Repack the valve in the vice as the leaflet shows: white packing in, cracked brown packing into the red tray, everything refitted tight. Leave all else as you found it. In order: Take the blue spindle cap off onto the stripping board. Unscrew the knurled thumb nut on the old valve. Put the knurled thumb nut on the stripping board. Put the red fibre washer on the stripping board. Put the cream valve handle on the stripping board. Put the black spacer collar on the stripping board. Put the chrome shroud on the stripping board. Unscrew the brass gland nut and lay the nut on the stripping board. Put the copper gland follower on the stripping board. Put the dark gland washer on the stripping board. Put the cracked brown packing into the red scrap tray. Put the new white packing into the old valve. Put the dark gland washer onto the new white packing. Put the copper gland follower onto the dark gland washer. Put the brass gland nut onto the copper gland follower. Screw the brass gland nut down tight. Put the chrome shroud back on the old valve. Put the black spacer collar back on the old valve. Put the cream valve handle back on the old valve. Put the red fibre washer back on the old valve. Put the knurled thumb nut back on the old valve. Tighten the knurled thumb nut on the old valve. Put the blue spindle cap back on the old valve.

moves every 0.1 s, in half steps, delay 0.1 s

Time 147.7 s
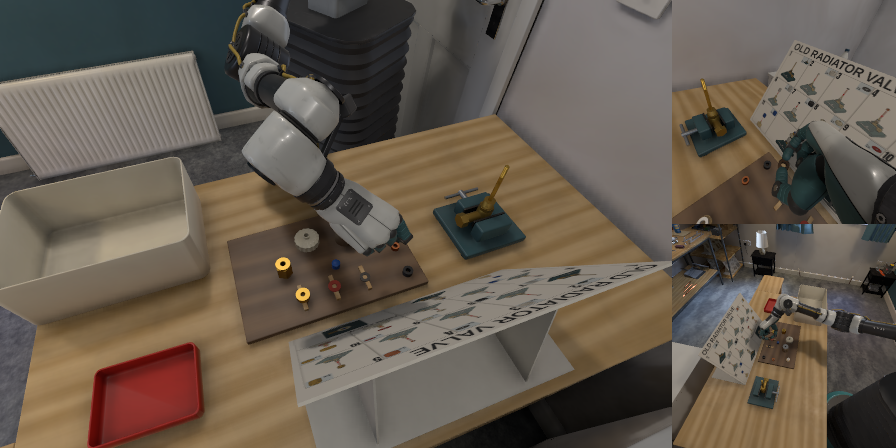C552 R524615335530591530576496435004t518532607i518559608m507545562r490542556l478541551e468583411

B499498501
B497495501
B495491502
B493488503
B491484505
B488481505
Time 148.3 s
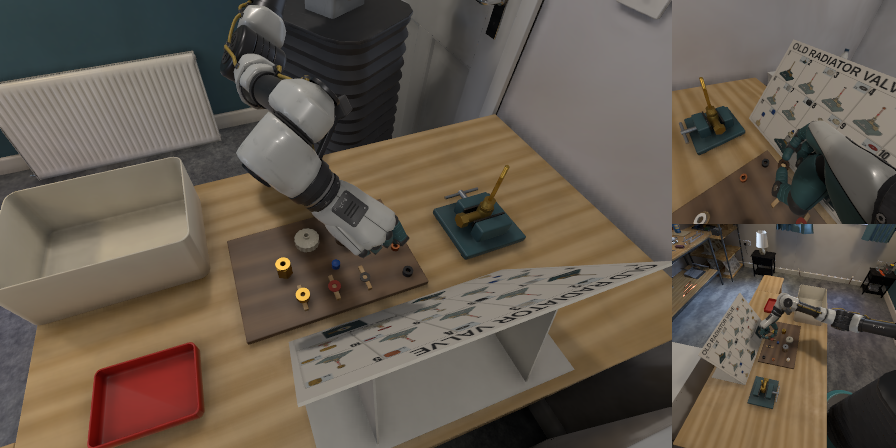C552 R522615334530591530576496436004t518532607i518559608m507545562r490542556l478541551e465583410

B487477506
B485474507
B483471508
Rt499505496 B482469508
B481466508
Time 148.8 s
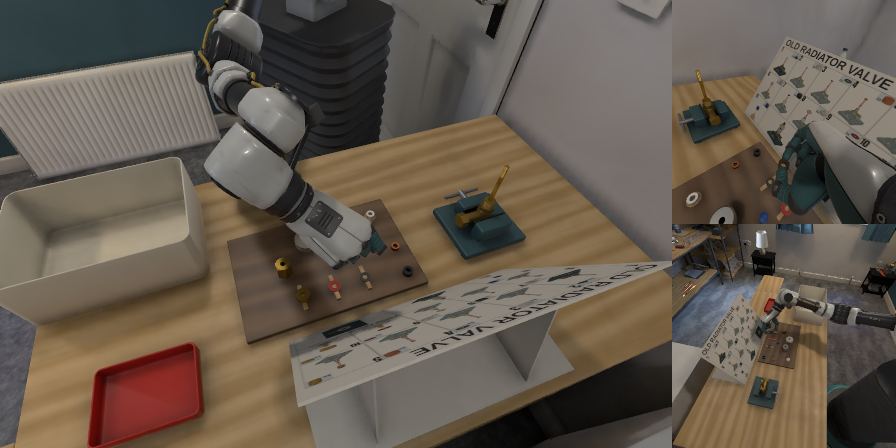C552 R513615329529591531578496437004t518532607i518559608m507545562r490542556l478541551e455583405

B479465509
B478463510
B477460511
B477459511
B476458511
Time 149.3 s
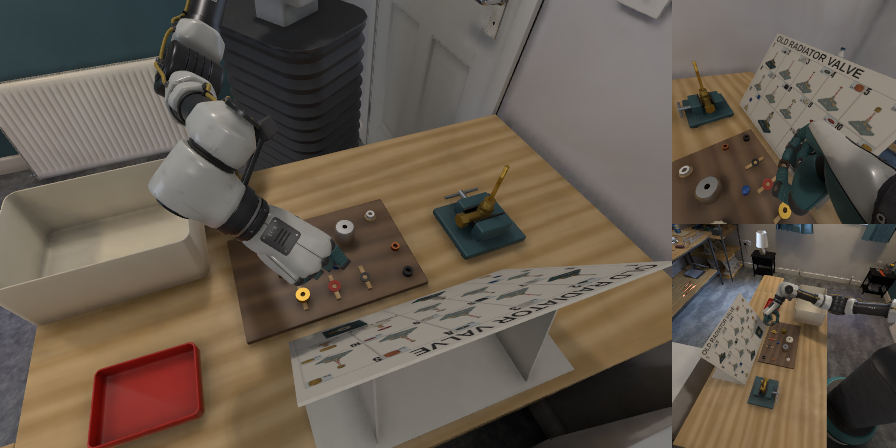C552 R499615323528591532580496440004t517532607i518559609m507545562r490542556l478541551e438583396

B475458511
B475458511
B476458511
R500494504500500500500 B476458511
B476459511
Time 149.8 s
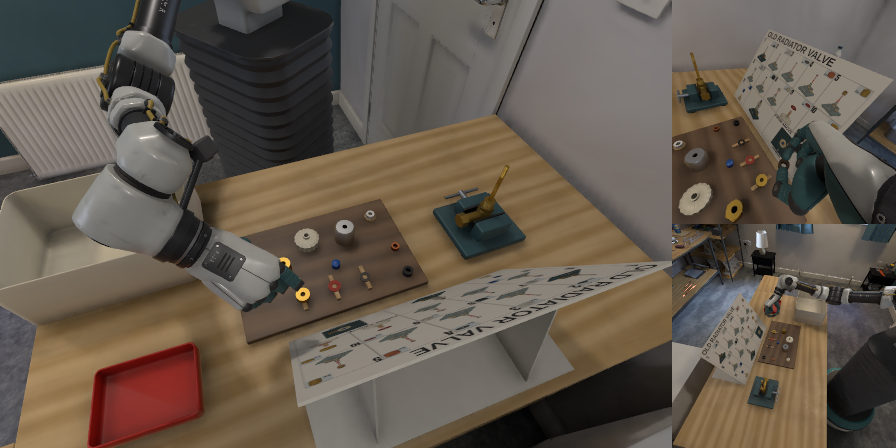C552 R483615314527591533582496443004t517532607i518559609m507545562r490542556l478541551e420583385

B477460510
B478462510
B479463509
B480465509
B481467508
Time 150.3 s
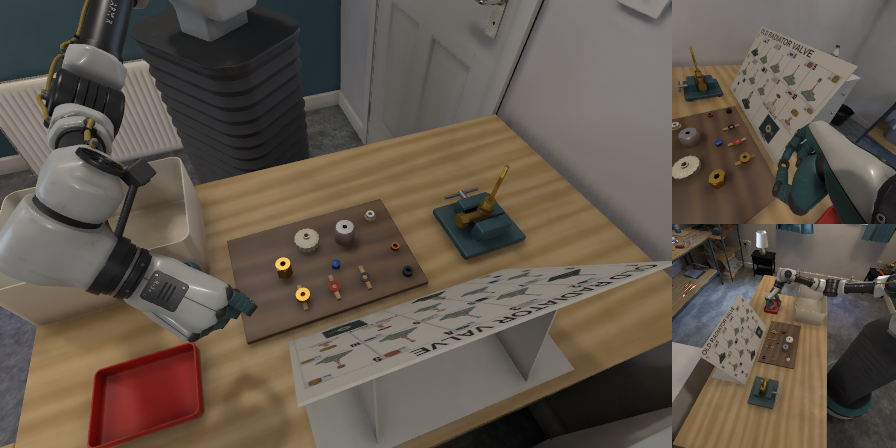C552 R468615306525591534584496446004t517532607i518559609m507545562r490542556l478541551e403583374

B483470508
B485474507
B486477507
B487479506
B490482504
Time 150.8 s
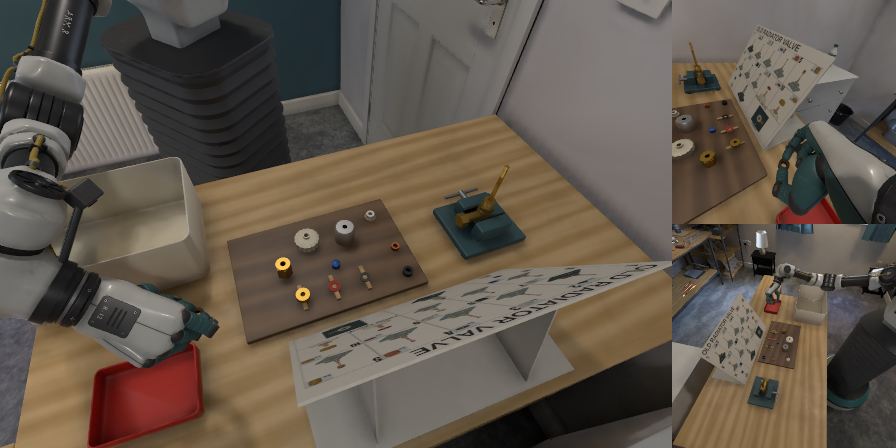C552 R458615299524591535586496449004t517532607i518559609m507545562r490542556l478541551e390583366

B492486503
B494490503
B496493502
hold
hold
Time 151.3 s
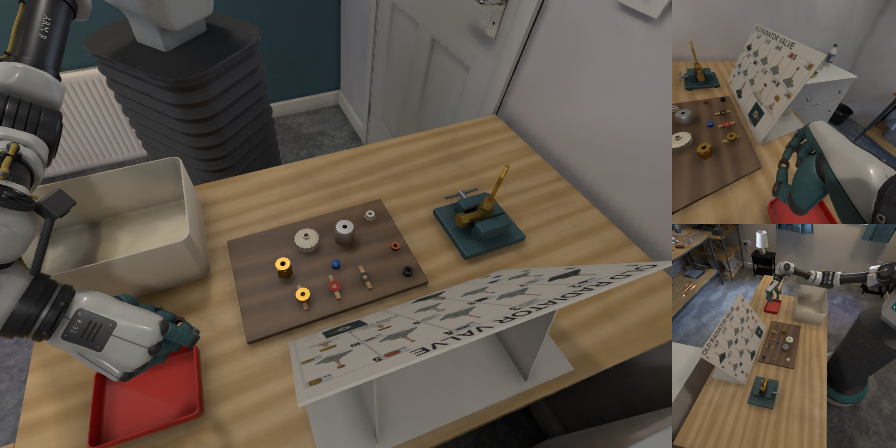C552 R453615296524591535586496450004t517532607i518559609m507545562r490542556l478541551e385583362

hold
hold
hold
R486506495500506500500
R474516487500514500500
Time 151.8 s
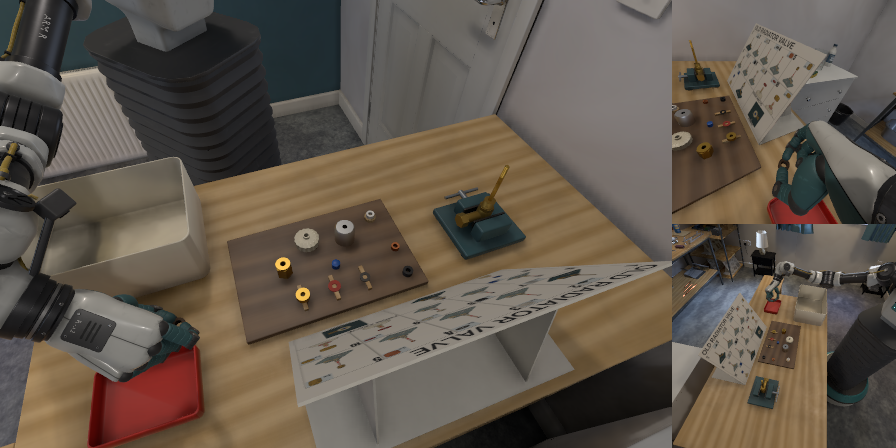C552 R453615296524591535586496450004t517532607i518559609m507545562r490542556l478541551e385583361

R459532475500522500500t499505497i502492494
R447542466500530500500
R434552458500536500500
R432556456500538500500
R443558464498532500500
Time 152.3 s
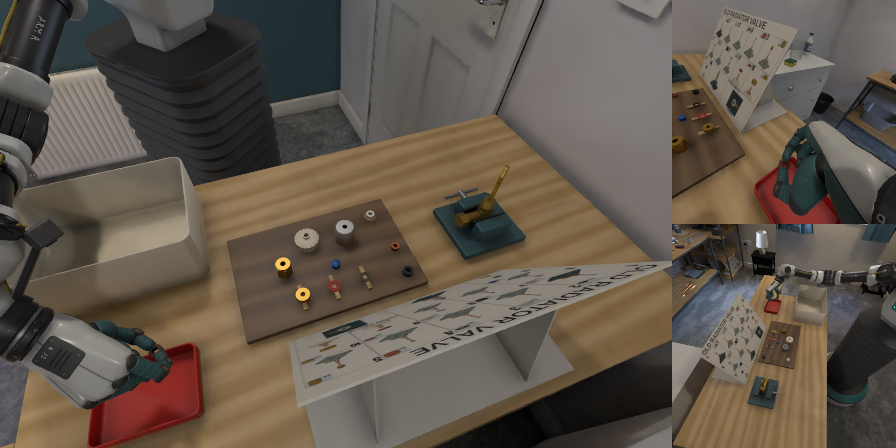C552 R443624288530590530575497434004t516533607i519559608m507545562r490542556l478541551e376584363

R459558475498522500500
R480548489498512500500
R492534498
R500514504
hold
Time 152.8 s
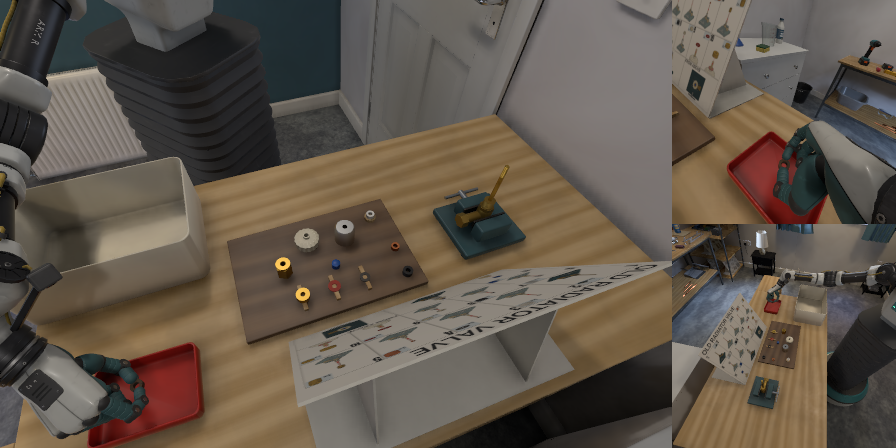C552 R434637282535590524563496422004t516533607i519559608m507545562r490542556l478541551e375586364

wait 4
R498494504
hold
R496494502
hold
hold
